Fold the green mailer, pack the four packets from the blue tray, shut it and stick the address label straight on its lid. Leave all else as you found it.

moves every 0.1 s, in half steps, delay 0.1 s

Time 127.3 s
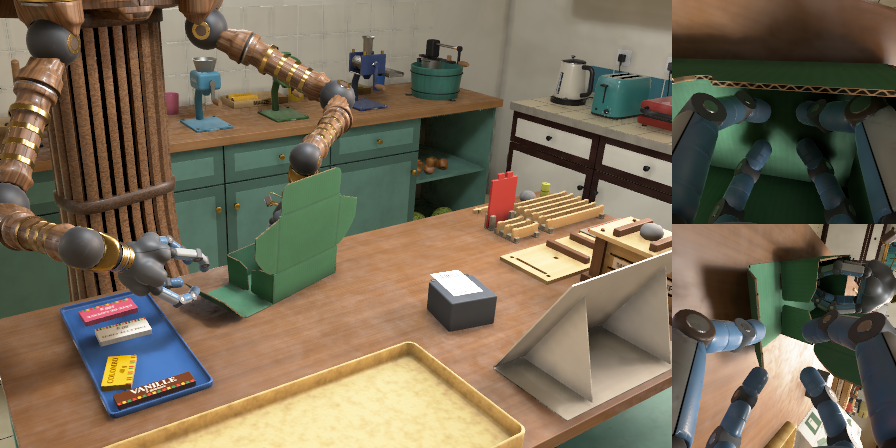C523 R421670579555551566578439482057t500462679i538500679m500538679r462500679e311640609 L473691643486598484492515599042t500530678i531500679m500468679r469502678e502605756

R524568527503500497500e518518516 Lr487502505
R531534537e513512513
R524510530 Lt500512505r487501505
R510500516500500500500
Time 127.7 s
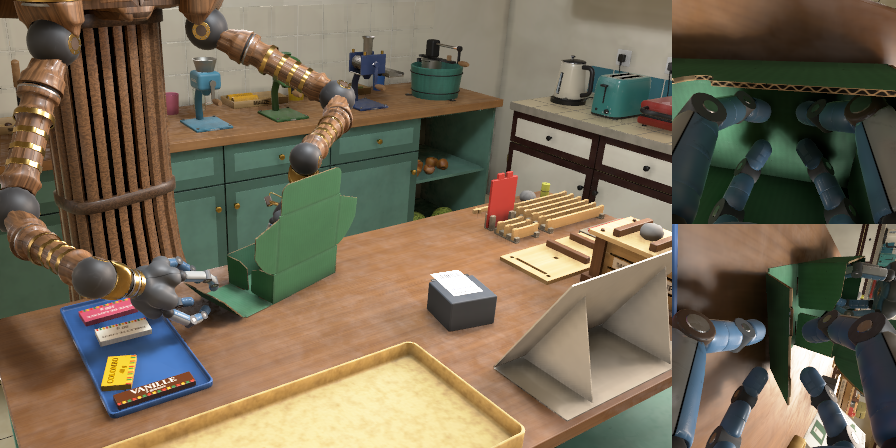C523 R426682585556548567576438481057t500462679i538500679m500538679r462500679e314644613 L473691643486598484492515599042t500530678i531500679m500468679r469502678e502605756

hold
Lr486501505
R501500501 Lr486500505
hold
R503500506t500497500i503500500m500503500r497500500 Lt500513505
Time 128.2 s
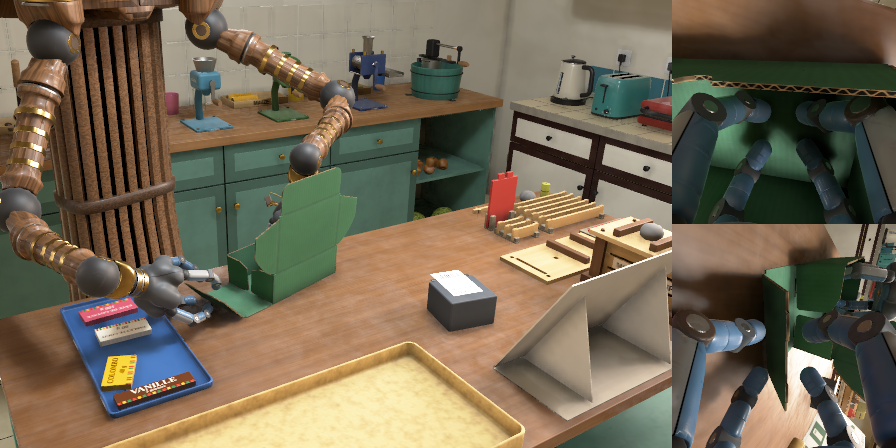C523 R426682586556548567576438481057t500462679i538500679m500538679r462500679e315645614 L473691643486598484492515599042t500530678i531500679m500468679r469501678e502605756

R513504518499500501500 Lr486499506
R523508528497500503500 Lr485499506
R530504535496500504500
R528498537496500504500
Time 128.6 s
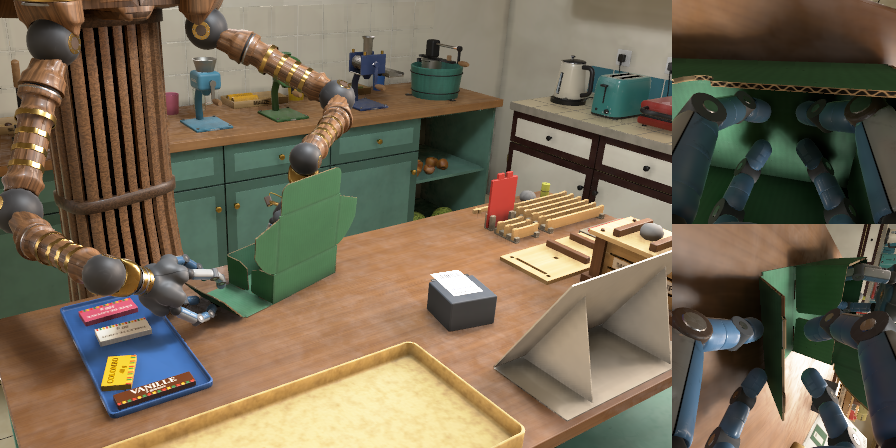C523 R429683589556549567577438481062t500459679i540500679m500541679r460500679e315646615 L473691643486598484492515599042t500530678i531500679m500468679r469501678e502605756

R525488534491500506500 Lr485498506
R523478528487502510500e499498496
R521470524482502516500e497488483 Lt500514505r484498506
R518466524479500518500
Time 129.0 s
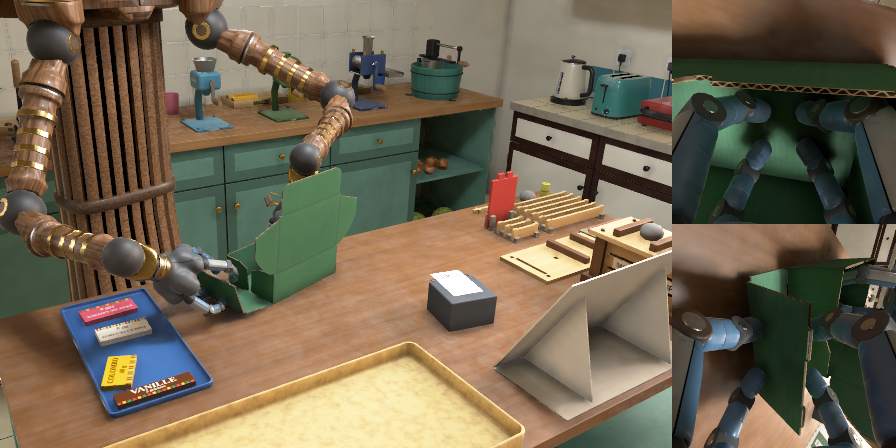C523 R435680596552559562581443486062t500459679i540500679m500541679r458499679e315647616 L473691643486598484492515599042t500530678i531500679m500468679r469501678e502605756

R520468526479498518500r501502500 Lr484497506
R518474521480498517500
R511486514487500510500r503503500 Lt500514506
hold
